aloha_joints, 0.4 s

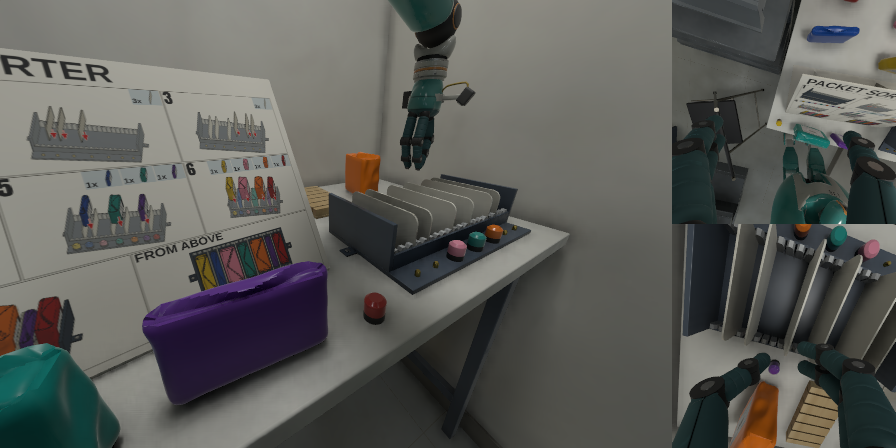R joints 122 25 118 95 74 77 -6, 400 -542 132, -1 1 -100, -12 99 1, 29, tips 0 -23 145, 12 23 147, -12 23 146. L joints 121 58 -65 79 -72 112 -36, 508 169 357, 0 0 -100, 0 -100 0, 126, tips 0 75 145, 12 -74 147, -12 -74 147. Torso joints 448. Base. Head -45 24. Camera 171 -65 204, 65 -64 -41, -71 -71 0
[2.104, 1.007, -1.140, 1.381, -1.260, 1.961, -0.631, 1.00, 0.000, 0.075, 0.145, 0.012, -0.074, 0.147, -0.012, -0.074, 0.147, 2.129, 0.435, 2.061, 1.653, 1.292, 1.337, -0.104, 0.23, 0.000, -0.023, 0.145, 0.012, 0.023, 0.147, -0.012, 0.023, 0.146, 0.448, 0.000, 0.000, 0.000, -0.783, 0.420]

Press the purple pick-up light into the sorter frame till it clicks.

[2.104, 1.008, -1.140, 1.382, -1.259, 1.961, -0.630, 1.00, 0.000, 0.075, 0.145, 0.012, -0.074, 0.147, -0.012, -0.074, 0.147, 1.976, 0.493, 2.123, 1.291, 1.341, 1.333, 0.059, 0.23, 0.000, -0.023, 0.145, 0.012, 0.023, 0.147, -0.012, 0.023, 0.146, 0.448, 0.000, 0.000, 0.000, -0.782, 0.420]
